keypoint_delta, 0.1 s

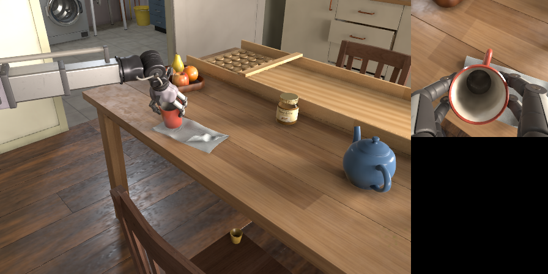R -125 585 1162, 15 85 50, 96 0 -29, 59, tips 18 -39 146, 18 36 146, -18 37 146, -18 -40 146. Camera 1423, 0 52 86, 100 0 0

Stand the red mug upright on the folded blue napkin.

R500507500514500496486500504t500523495i500463488m500461487r500542487
